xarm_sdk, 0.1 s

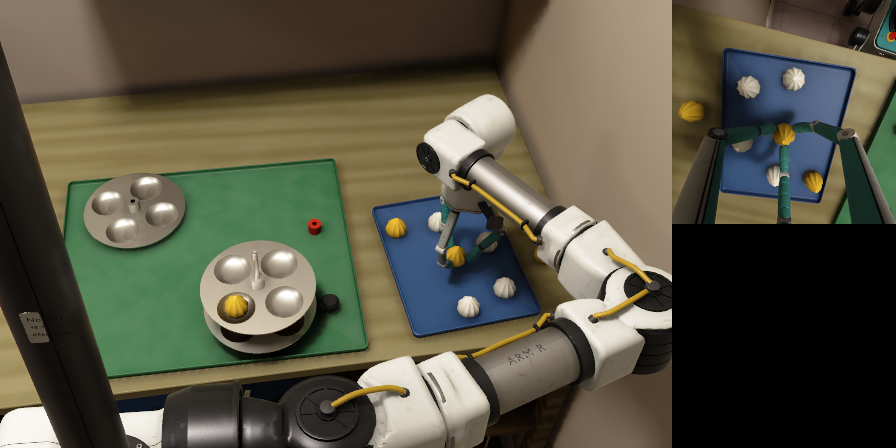R 530 -461 49, 0 0 -100, 23 97 0, 30, tips 0 -20 200, 18 10 200, -19 12 199. Base. Camera -328 -182 1164, 64 -6 -76, -8 -100 1
arm.set_servo_cartesian([529.7, -461.2, 49.3, 179.9, 0.1, 166.5])
arm.set_gripper_position(145)
arm.move_thumb(0.0, -20.3, 199.5)
arm.move_index(18.1, 10.4, 199.6)
arm.move_middle(-19.4, 11.6, 199.3)
base.move(0.0, 0.0, 0.0)

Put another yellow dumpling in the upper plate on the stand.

arm.set_servo_cartesian([529.8, -400.5, 69.8, 179.8, 0.1, 167.5])
arm.set_gripper_position(73)
arm.move_thumb(0.0, -16.0, 198.5)
arm.move_index(13.3, 7.5, 198.3)
arm.move_middle(-14.0, 8.1, 197.7)
base.move(0.0, -0.1, 0.0)
